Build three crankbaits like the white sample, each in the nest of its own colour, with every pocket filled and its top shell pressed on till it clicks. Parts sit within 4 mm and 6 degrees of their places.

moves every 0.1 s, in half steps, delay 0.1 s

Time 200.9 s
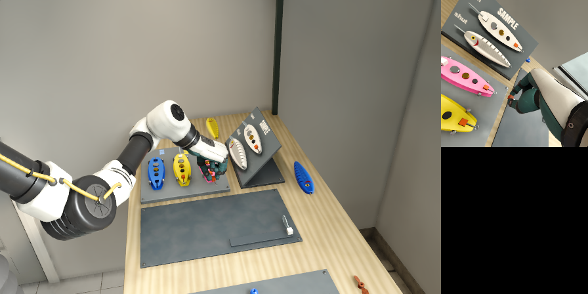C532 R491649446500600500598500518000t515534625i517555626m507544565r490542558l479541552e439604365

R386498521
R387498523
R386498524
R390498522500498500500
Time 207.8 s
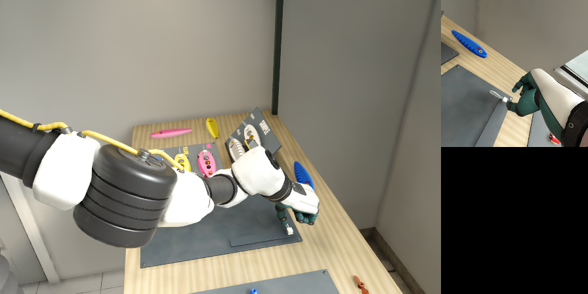C532 R541650404496599514597500525013t515527625i515567626m506544574r490540566l478539560e473569331

R492538507500504500500
R495532503
R496526502
R496518499
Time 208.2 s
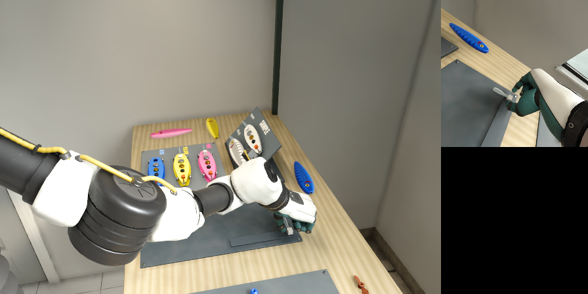C532 R540658405496599514597500523013t515527625i515567626m506544574r490540566l478539560e468580334

R496508499
hold
R497502500
hold
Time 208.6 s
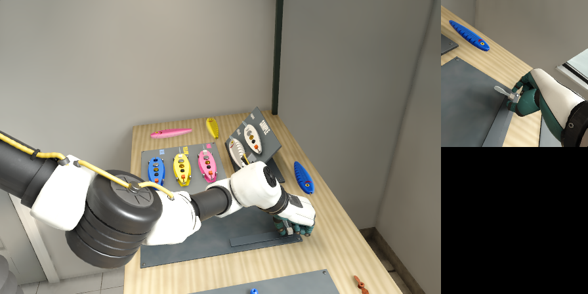C532 R540659405497599514597500523013t515528625i515567626m506544574r490540566l478539560e467581335

hold
Rt500505500i500494500
hold
R498504499t500506500i500494500
R498502499t501507500i501494500
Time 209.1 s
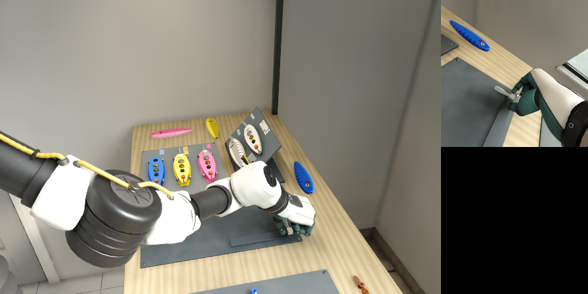C532 R540659405496599514597500524009t515529625i515562626m506544574r490540566l478539560e467581335

R498488499i501494500
R498472499t501507500i501494500
R489448507t500503499i500497499
R475436518498500499500t500507497i501493497m500500499r500500499l501500499
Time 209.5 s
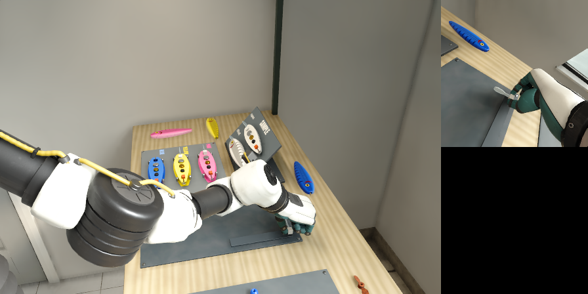C532 R540656405496599514597500523002t515534626i516558627m506544574r490540566l478539560e470576333

R448450540t500509497i501491497m500500497r500500497l501500497
R424474560497502500500t501509497
R410490571496502499500m500500497r500500497l501500497
R410496574m500500497r500500497l501500497
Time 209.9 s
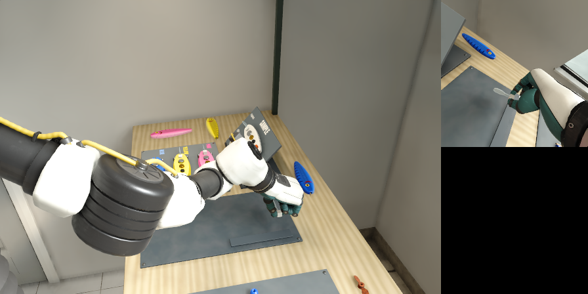C532 R531649411497599513597500523001t514534624i516557626m506544572r490540564l479539557e472573332

R410496577496500499500m500500497
R412496575m500500497r500500497l500501498
R410496574496500499500
R411498573496502499500m500500497r500501498l500501498
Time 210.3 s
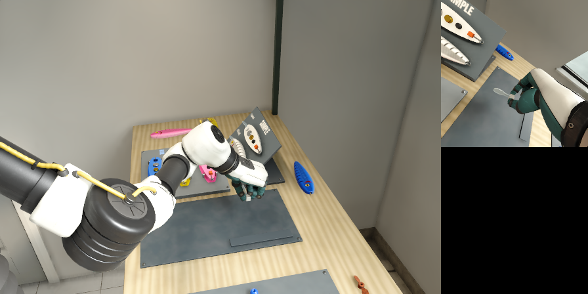C532 R514648426498599510598500522001t515535624i516557626m506544568r490540561l479539554e461589340

R410498574
R413496574497500500500
R413496571496500499500m500500498r500501499l500501499
R411496573
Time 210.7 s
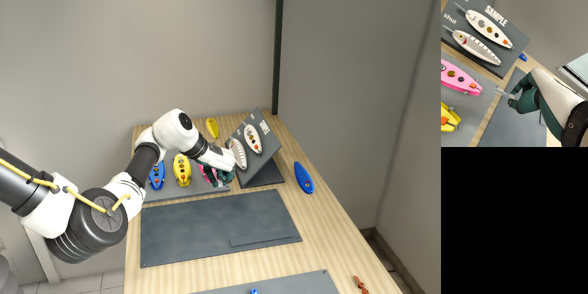C532 R494648442498600507598500521001t515534624i516557626m506544566r490540559l479540553e442604358

R411498573496502499500
R411496573t502508498r500502499
R411496573497500500500
R411496573497500500500
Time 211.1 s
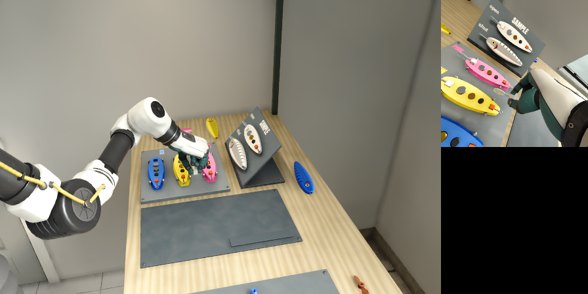C532 R477648456499600505598500520001t515534624i516557626m506544564r490542557l478541552e425607374

R411496573496502499500
R413496571
R413496571497500500500
R415498568497500500500
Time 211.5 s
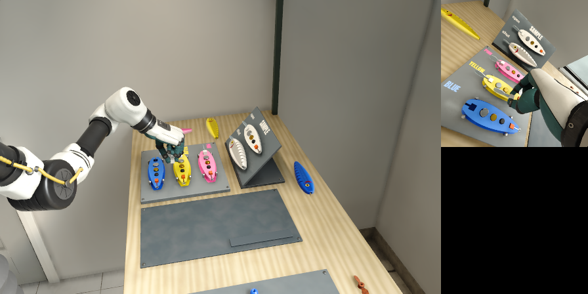C532 R461648469499600502598500520001t515534624i516557626m506544564r490543557l478541552e413605385

R432508553
R453520537498500499500
R476516517
hold
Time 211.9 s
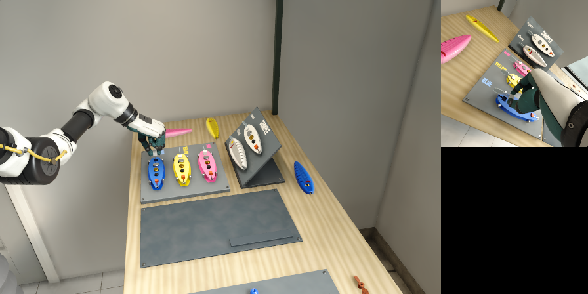C532 R447651481499600500598501520001t515534624i516557626m506544564r490543557l478541552e403598397

hold
hold
hold
R498498499
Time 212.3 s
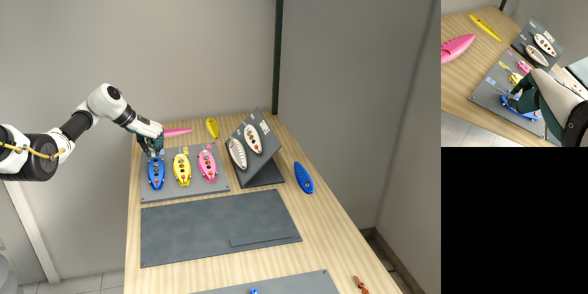C532 R446651481499600500598501520001t515534624i516557626m506544564r490543557l478541552e403598397

R500498497
R502498497
hold
hold
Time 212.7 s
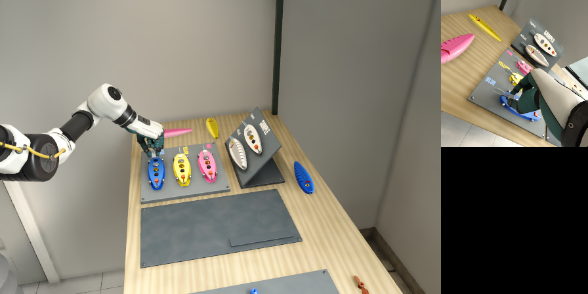C532 R447651481499600500598501520001t515534624i516557626m506544564r490543557l478541552e403598397

hold
R498502496501508496500
R498510496502512491500
R497514498502510491500
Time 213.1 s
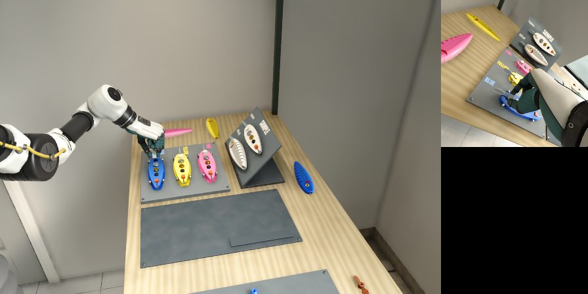C532 R447652481501600501599499517001t515534624i516557626m506544564r490543557l478541552e403598397

R498512499
hold
Rt501508498i501491497
hold
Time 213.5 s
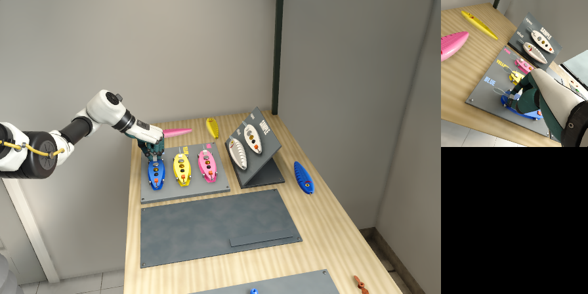C532 R447655481504600501599496514001t515534625i516557626m506544564r490543557l478541552e403597398

hold
Rt501504499i501496499
Rt500501500i500501500
Rt500498500i500502500
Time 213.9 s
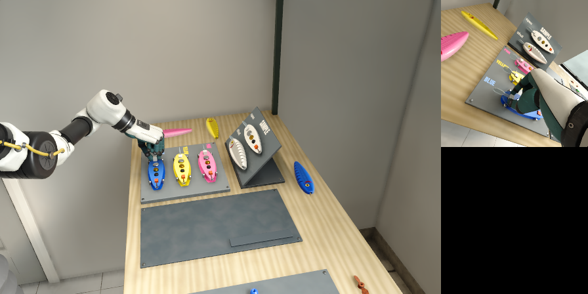C532 R447655481504600501599496514002t515534625i516557626m506544564r490543557l478541552e403597398

Rt500496500i499504500
Rt500492499i499508499m500500502r500499502l500500502
Rr500498503l501498503
Rt500498500i499504500m500499507r500499503l500498505
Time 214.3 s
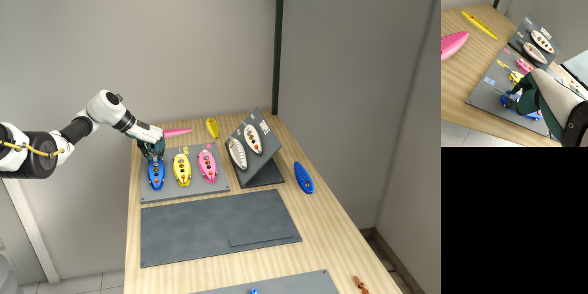C532 R447655481504600501599496514012t515527624i515564625m507544566r490542559l478541554e403597398

Ri500501500r500497504l500499504
R498486499t500502500m500501504l500500504
R498466499t500502500m500500502r500499503l501500502
R498458499m500500502
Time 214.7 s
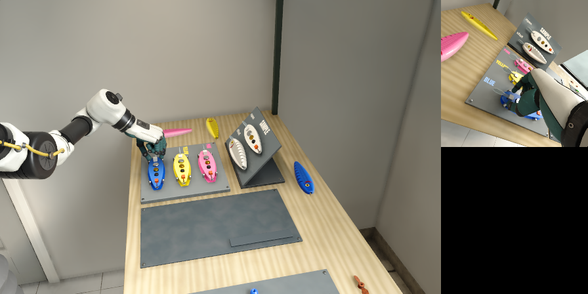C532 R447653481504600501599496514012t515528624i515565625m507544571r490539563l478539558e403597398

Rm500500502r500500502l500500501
R497490498m500500502r500500502
hold
Rr500501501
hold
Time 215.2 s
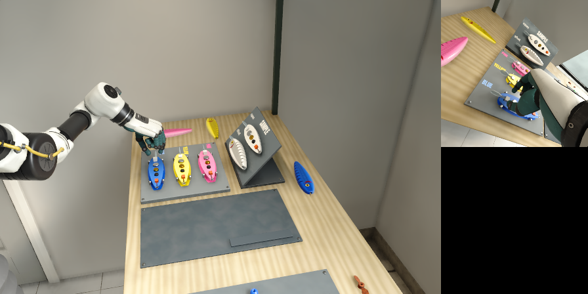C532 R447649481504600501599496514011t515529624i515565625m507543574r491540566l478539559e402598398

Rt500496501i499505501
Rt500483502i499519502
Rt500469501i500532500
Rt500465498i500533497
Rt500475496i501522496
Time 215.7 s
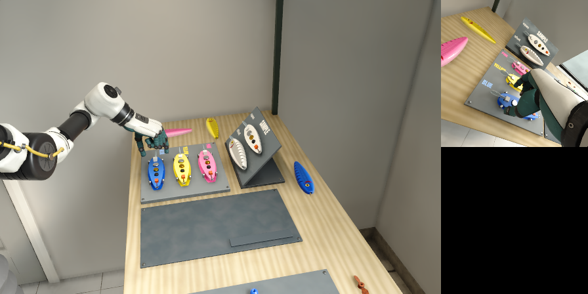C532 R447649481504600501599496514046t515507627i514591627m507543574r491540566l478539559e402598398

Rt500487497
hold
hold
hold
R529496492504500501500t500505502i500490502
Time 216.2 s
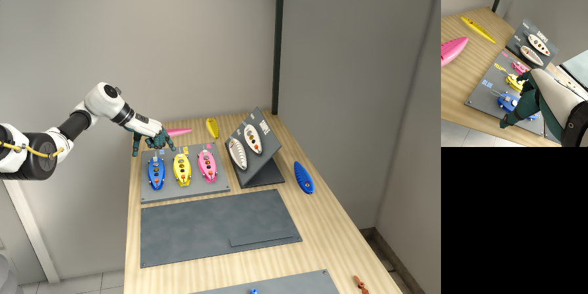C532 R447649481504600501599496514072t515488623i515606623m507543574r491540566l478539559e402598398

R561496485508498503500t500512501i500483499
R591496476512496504500i500484497
R601498473513496506500t500512501i500487489
R608498474516496505500t500507499i500489484
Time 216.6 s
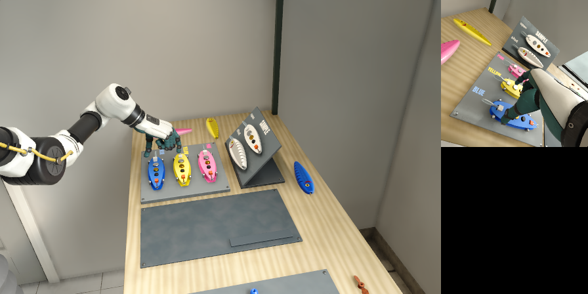C532 R457649479502600506599497515055t515497625i515589623m507543574r491540566l478539559e409600394

R603496477515496504500t500503497i500496492
R584496478512496504500t500505493i500497494
R562494483509498505500t501510485i501499497
R532496489t501513490i500496499
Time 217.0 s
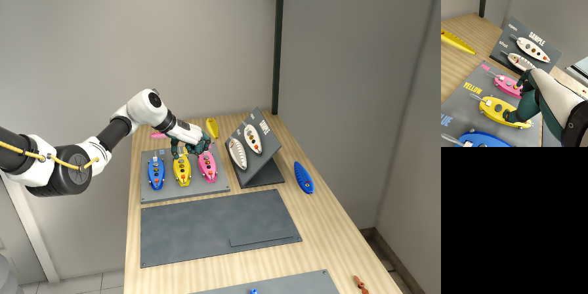C532 R478650475498599515598500517041t515505623i515580611m507543574r491540566l478539559e423601388

R511496496t501518499i502487495m500500498r499501498l501500498
Rt500498501i500500499m499500500r499500500l501500500
Rt500499495i500502499
R498496499501500498500t500494492i499508502r500500501
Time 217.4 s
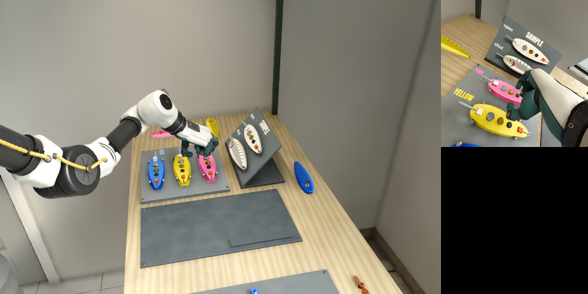C532 R482650474496598517598501518021t516521616i517571606m506543573r490540565l479539558e427600387

Rm500500501l500500501
hold
B502500500
R497496498 B506500500
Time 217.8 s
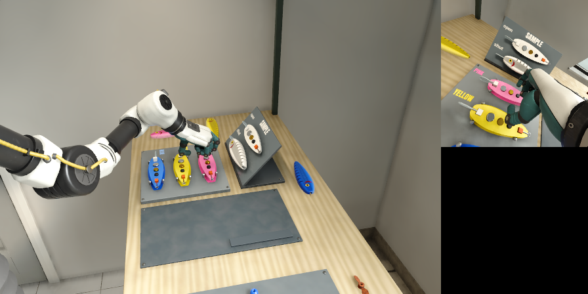C532 R482650474497598517598500518031t516515608i516578608m506543574r490540566l479539560e427600387

B513499500
B521499500
B528498500
B533498500
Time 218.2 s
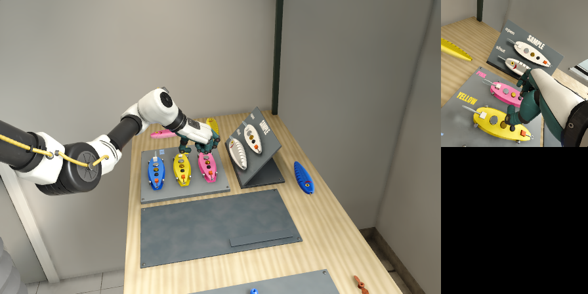C532 R483649479497598518598500518031t516515608i516579608m506543574r490540566l479539560e428600395

B537498500
B541498500
B545498500
B547498500
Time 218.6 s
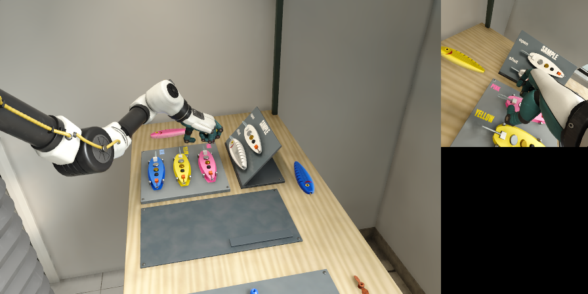C532 R485650494497598517598500518031t516515608i516579608m506543574r490540566l479539560e429600407

B548498500
B548497500
B547497500
B545497500
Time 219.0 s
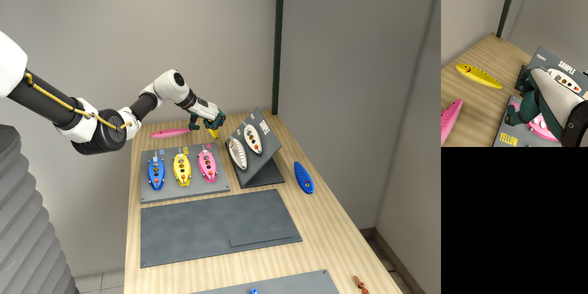C532 R487650515497598517598500518031t516515608i516579608m506543574r490540566l479539560e431600427

B540498500
B536498500
B531499500
B525499500
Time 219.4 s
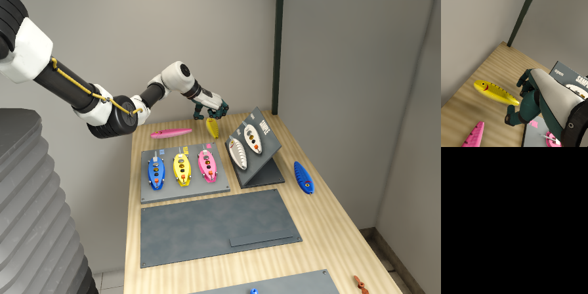C532 R489650534497598517598500518031t516515608i516579608m506543574r490540566l479539560e434600447

B519499500
B512499500
hold
hold
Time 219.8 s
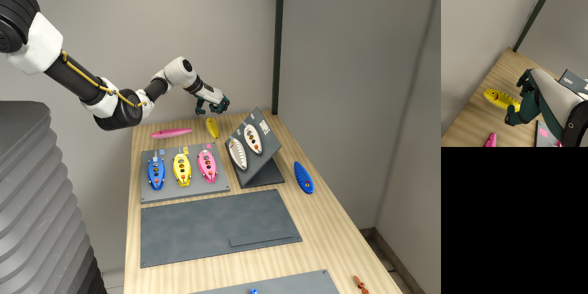C532 R490650541497598517598500518031t516515608i516579608m506543574r490540566l479539560e435600453

hold
R495502503 B500500500
R493512512
R493520512
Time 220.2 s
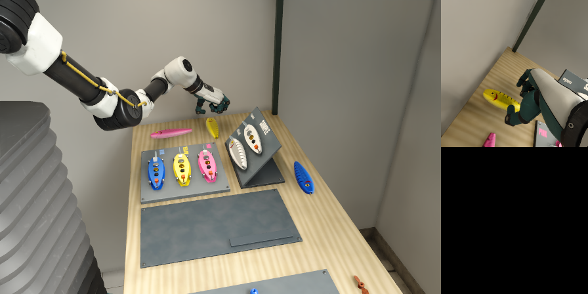C532 R490650540497598518598500518031t516515608i516579608m506543574r490540566l479539560e435600453

R495520503
R497510498
hold
hold
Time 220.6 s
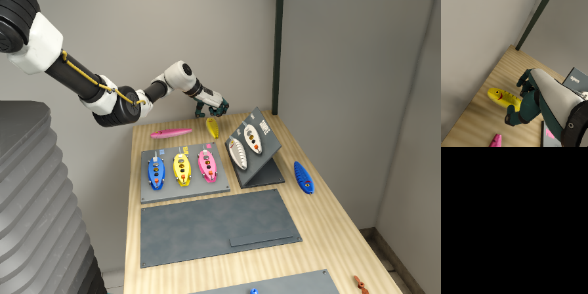C532 R489654542497598517598500518031t516515608i516579608m506543574r490540566l479539560e433600455

hold
hold
R499518502500498500500
R499538502500496500500
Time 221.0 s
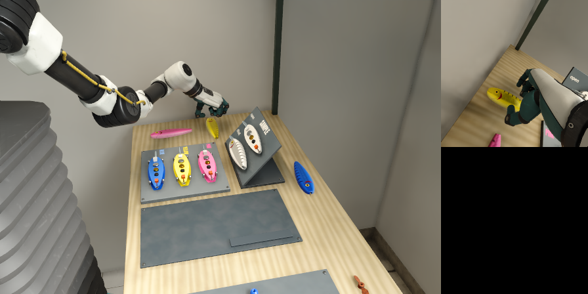C532 R490654542497598517598500518031t516515608i516579608m506543574r490540566l479539560e433599456

R499546502500496500500
R499540502
R498532499501498498500
R497522498
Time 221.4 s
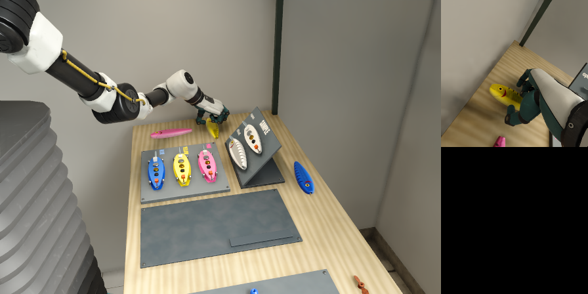C532 R490662543496598517598500520031t516515608i516579608m506543574r490540566l479539560e432598458

R497510498
R498500499500500500500
hold
hold
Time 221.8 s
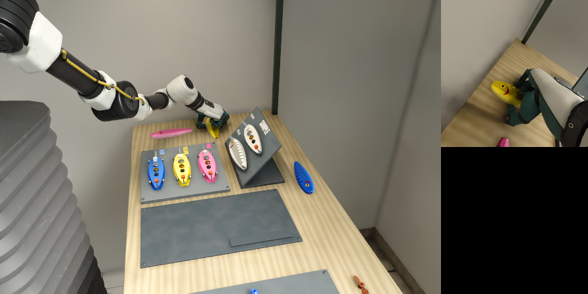C532 R490665543497598517598500521031t516515607i516579608m506543574r490540566l479539560e432597459

Rt500503499i500495500
Rt500504499
Rt500504499i500495499
Rt501505500i501495500
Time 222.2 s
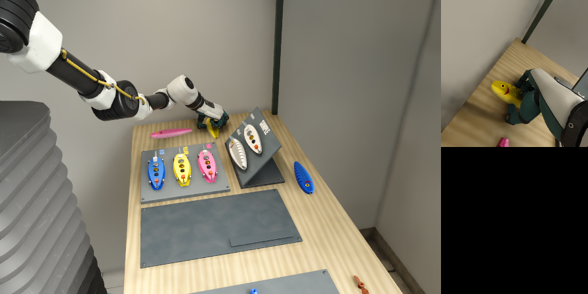C532 R490666543496598517598500521025t516518606i516574608m506543574r490540566l479539560e432597459

Rt500501500i500499500
Rt500502500i500497499m500500499r500500499l500500499
Rt500505499i501495498m500500497r500500497l500500497
Rt500506499i501494498l501500497
R497494498m500500497r500500497
R498482499t501506498i501493498m500500497r500500497l501501498
